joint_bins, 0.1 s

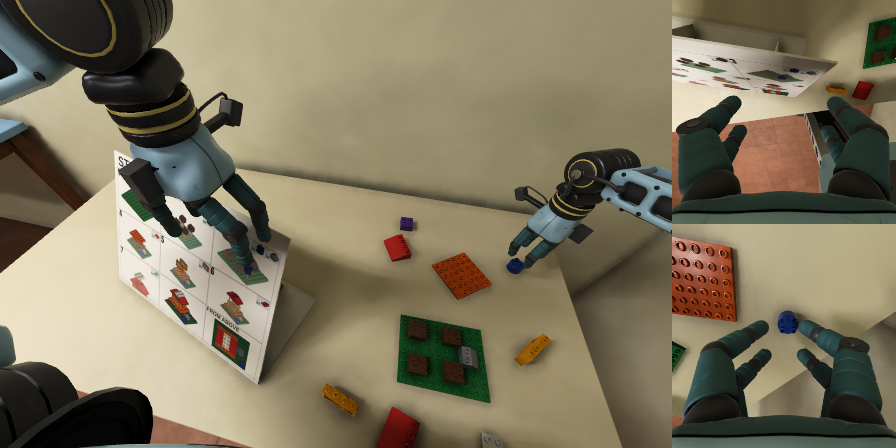R joints 94 43 -109 69 -81 76 -111, 571 -305 72, -1 0 -100, 72 -70 0, 30, tips 18 -23 131, 19 23 131, -19 23 131, -19 -23 131. L joints 121 66 -83 132 124 -106 152, 302 209 311, 0 0 -100, -17 -99 0, 89, tips 19 53 131, 19 -52 131, -19 -52 131, -19 52 131. Torso joints 608. Base. Head 14 49. Camera 130 19 565, 64 16 -75, 24 -97 0

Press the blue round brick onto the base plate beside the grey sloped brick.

128 128 128 128 128 128 128 71 128 128 128 128 128 128 128 128 128 128 128 128 128 128 128 128 128 128 128 203 128 128 128 128 128 128 128 128 128 128 128 128 128 128 128 128 128 128
